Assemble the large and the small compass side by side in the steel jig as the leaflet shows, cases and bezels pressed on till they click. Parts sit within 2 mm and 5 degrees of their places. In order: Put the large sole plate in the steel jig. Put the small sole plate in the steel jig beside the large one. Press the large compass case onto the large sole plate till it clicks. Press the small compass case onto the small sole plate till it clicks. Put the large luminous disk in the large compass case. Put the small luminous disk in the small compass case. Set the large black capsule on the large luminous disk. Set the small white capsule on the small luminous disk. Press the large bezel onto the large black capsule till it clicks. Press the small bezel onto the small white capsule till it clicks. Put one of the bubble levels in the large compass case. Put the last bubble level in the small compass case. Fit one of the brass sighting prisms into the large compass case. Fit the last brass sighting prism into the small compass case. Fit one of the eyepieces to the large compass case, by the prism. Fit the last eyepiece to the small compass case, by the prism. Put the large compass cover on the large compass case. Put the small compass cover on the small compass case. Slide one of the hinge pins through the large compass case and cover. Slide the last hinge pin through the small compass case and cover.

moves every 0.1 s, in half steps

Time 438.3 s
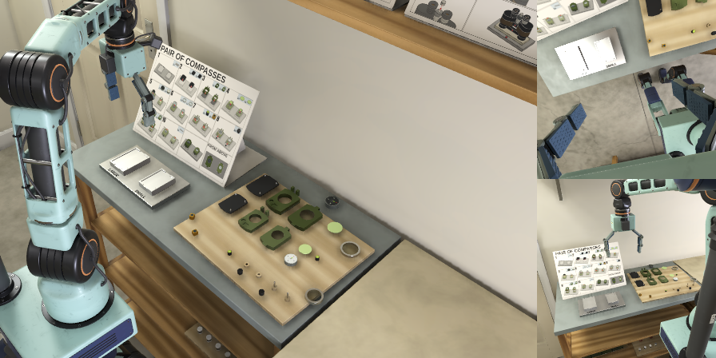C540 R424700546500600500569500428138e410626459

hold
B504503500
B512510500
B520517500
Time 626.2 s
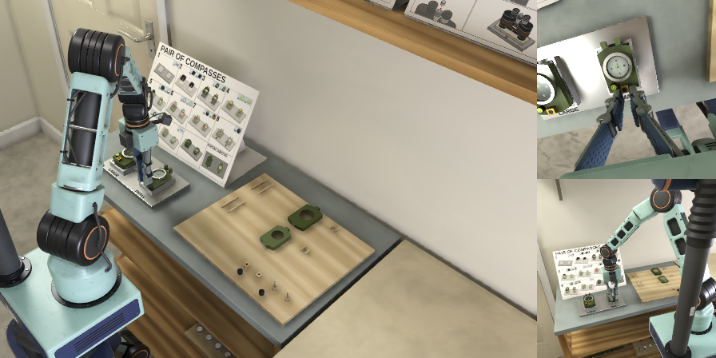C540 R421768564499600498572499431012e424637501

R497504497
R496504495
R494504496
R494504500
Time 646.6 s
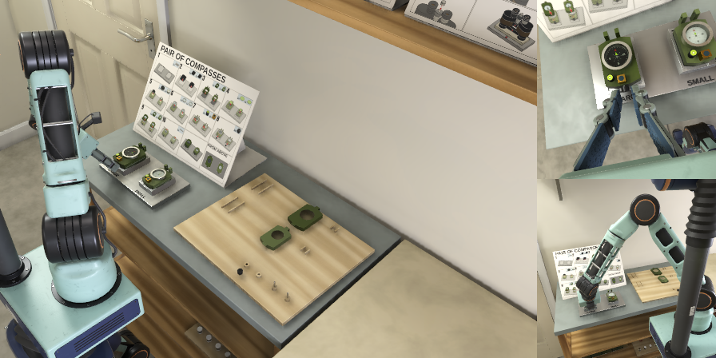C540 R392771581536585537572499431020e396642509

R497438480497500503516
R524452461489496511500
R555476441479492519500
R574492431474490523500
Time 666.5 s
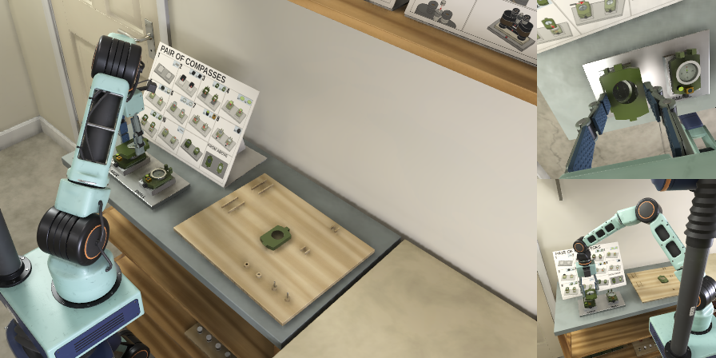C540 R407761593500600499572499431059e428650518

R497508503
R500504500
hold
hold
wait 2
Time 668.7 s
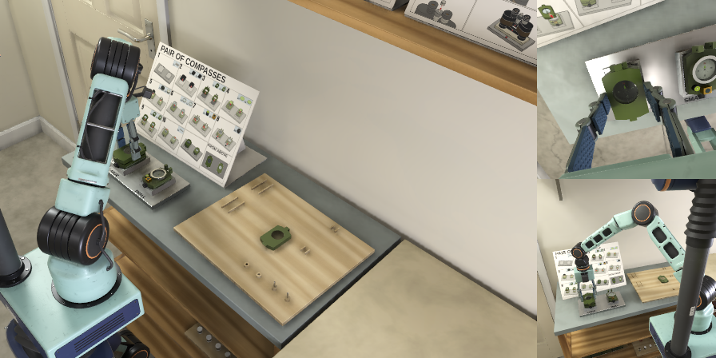C540 R403767595500600500572500431059e427653521

hold
hold
hold
R500500500500500500510
R500500500500500500508
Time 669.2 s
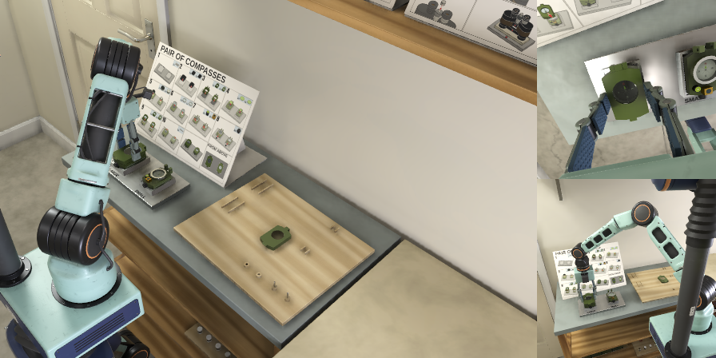C540 R404767595500600500572500431062e427653521

hold
hold
hold
hold
R499488498
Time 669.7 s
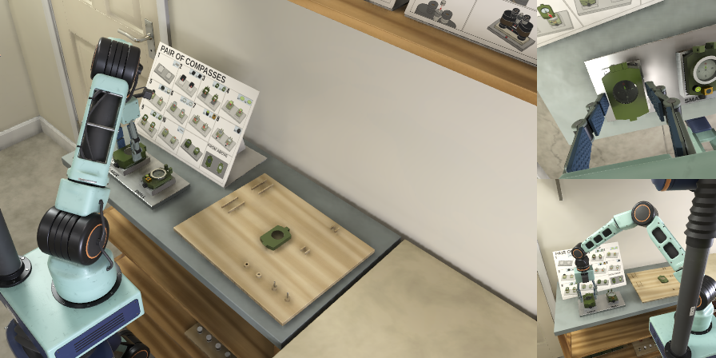C540 R404767594500600500572500431067e427653521

R505476496500500500507
R527472481
R550474464
R571484450
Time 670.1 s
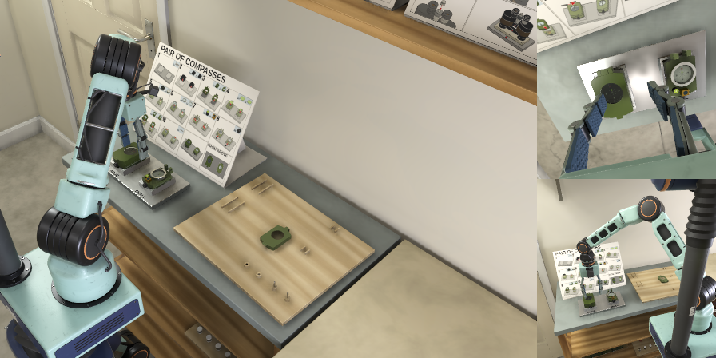C540 R411761589500600500572500431074e429648515

R581494442e537474450
R584502440
R586502440498502501500
R584500440
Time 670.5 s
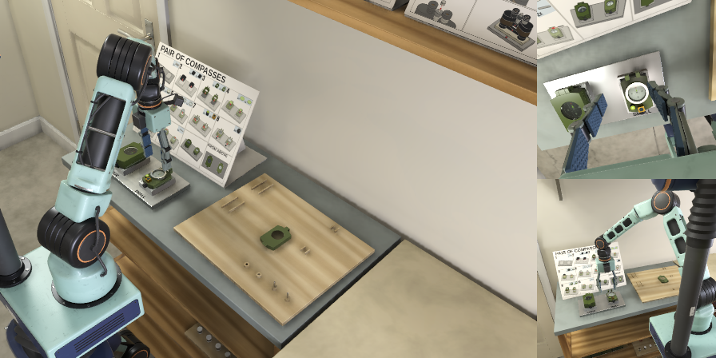C540 R430761576499600500572501430074e436643504

R587500437
R585500438
R585500438
R586500440499502498500
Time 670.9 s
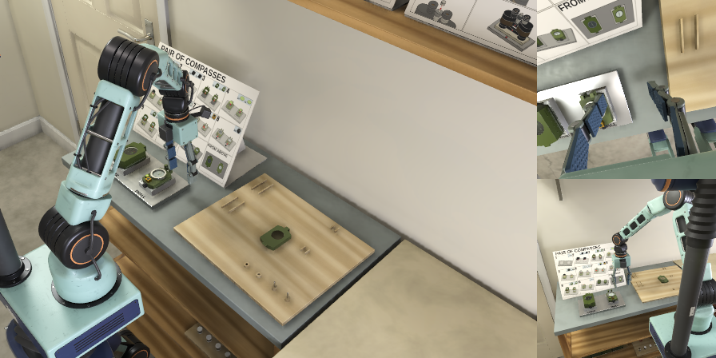C540 R449761563499600500571501430074e440639493

R586500440e521492460
R585500438e524494461
R585502438
R584502440
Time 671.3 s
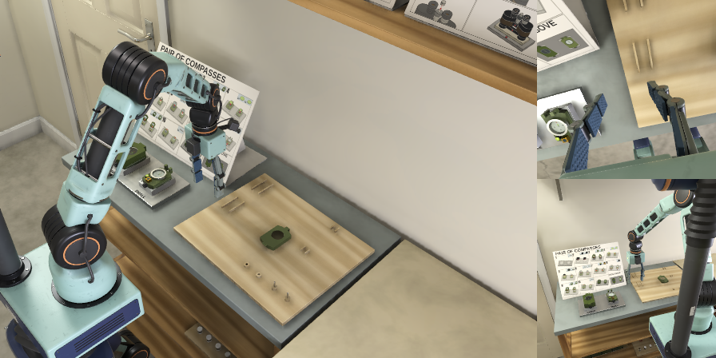C540 R469761550500600500571501430074e445637485

R586500440
R586498440497502499500
R584500438
R584502438500502500500
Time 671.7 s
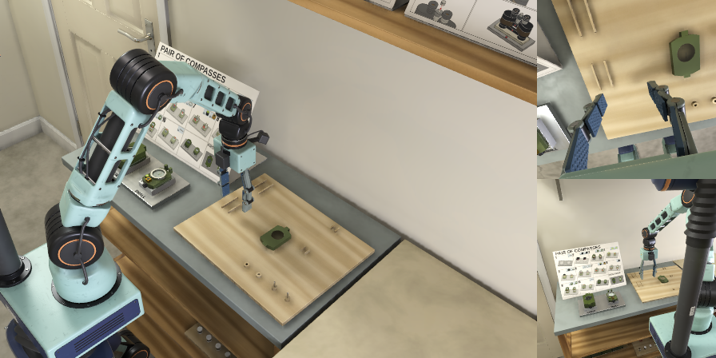C540 R488761537499600500570500429074e450637478

R586500440
R588500439e531512469
R581502442e532514471
R570514448e533518479
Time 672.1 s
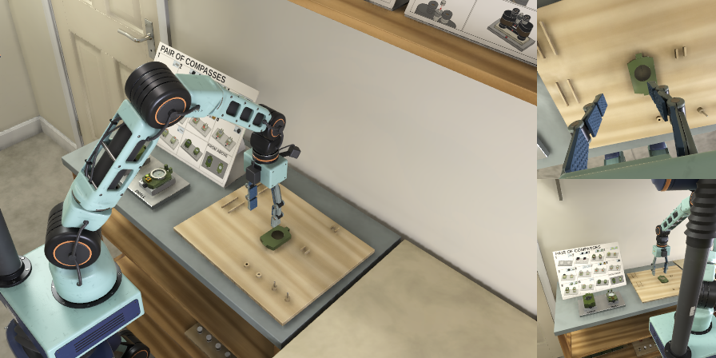C540 R507762524499600500570501429074e457640471

R557526459499502498500e532520488
R532532477e526518496
R512532491
R502524499
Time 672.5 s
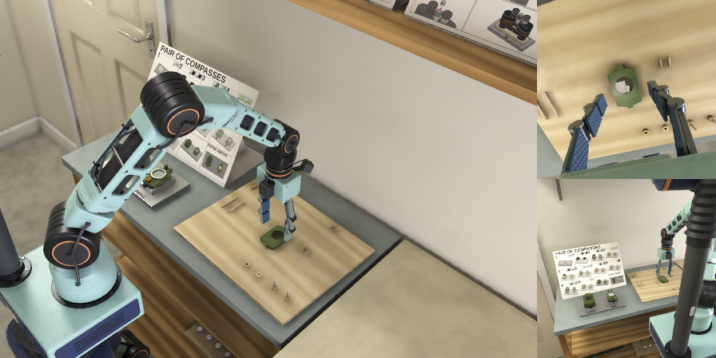C540 R513769520499600500569501428074e463644470

R499514503
R498506501
hold
R500500500
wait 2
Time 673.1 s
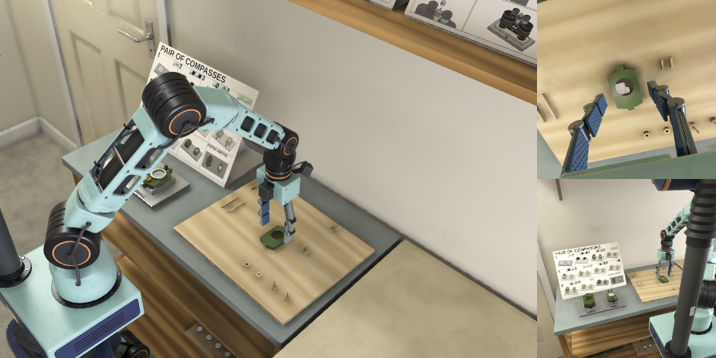C540 R513770520500600500569500428074e464645471

R500510500500500500489
R499518503
R499524503
R500526500
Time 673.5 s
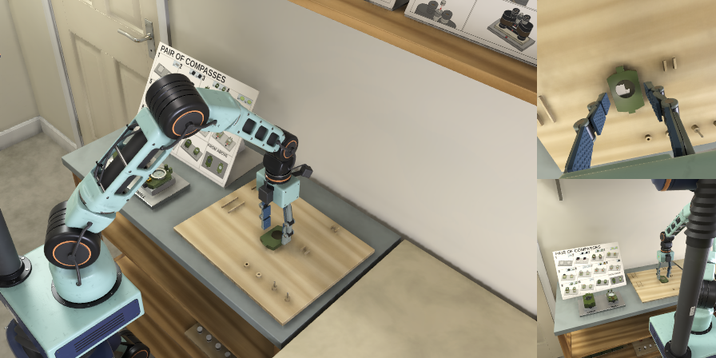C540 R513773520500600500569500428063e465646472

R500520500
R500512500
R500504500500500500500
hold
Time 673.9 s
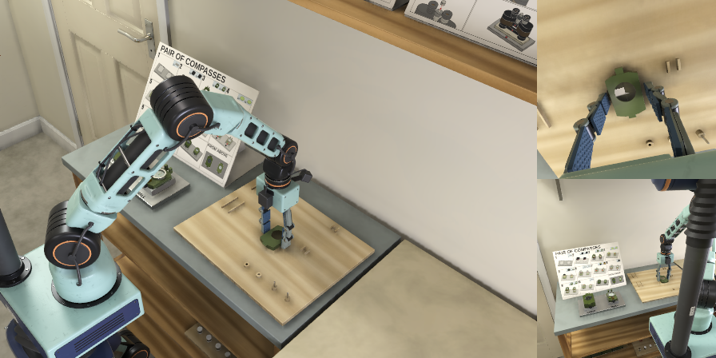C540 R513776520500600500569500428063e467648472

R500500500500500500481
hold
hold
hold
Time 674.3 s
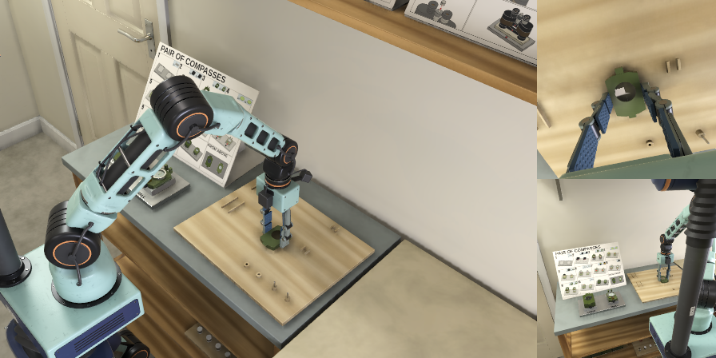C540 R513776520500600500569500428051e467648472

hold
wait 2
R500500500500500500490
hold
hold
